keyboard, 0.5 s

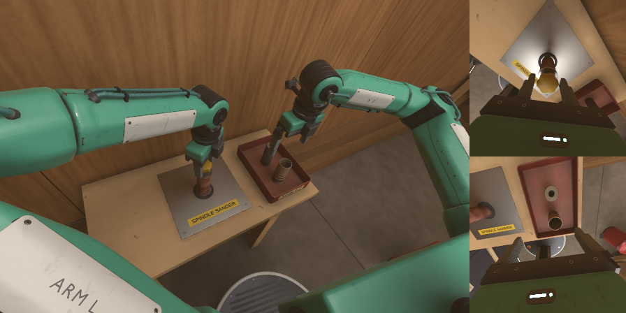R 218 441 416, 0 100 1, 88 0 48, 110. L -22 493 356, 0 100 0, 42 0 91, 51. Base. Camera 638, 10 77 63, 99 -13 0

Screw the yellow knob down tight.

L> d1 f2 w1 q54 x40
